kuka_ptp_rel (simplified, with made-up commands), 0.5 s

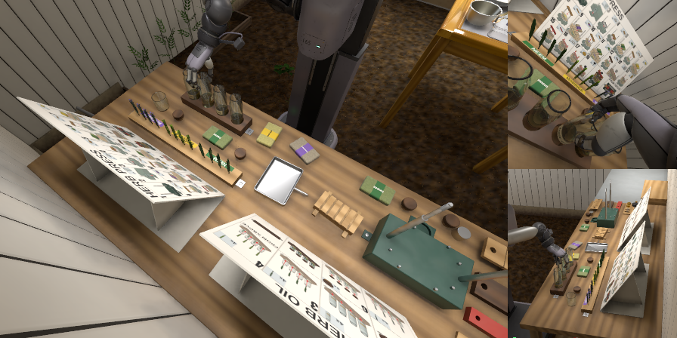R joints 139 67 50 129 71 72 -104, 458 -196 117, 0 1 -100, 97 -23 0, 32, tips 12 17 104, 20 62 105, 5 62 105, -9 36 47. Torso joints 659. Base. Camera 863 277 652, -40 -28 -87, -58 82 0

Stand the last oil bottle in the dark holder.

PTP_REL {A1 -2.17, A2 -3.23, A3 -1.08, A4 0.06, A5 -2.10, A6 2.57, A7 10.24}
GRIP(17.4)
